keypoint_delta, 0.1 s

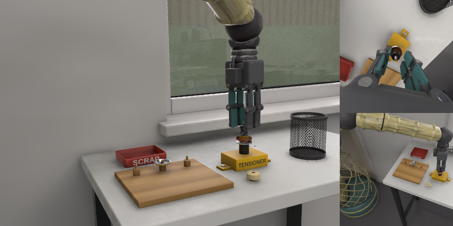R 179 173 824, 1 100 -1, 62 -1 -78, 34. Base. Camera 1222, -1 18 98, 100 4 0

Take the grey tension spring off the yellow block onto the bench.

R501508499500499501500500501 B500500500
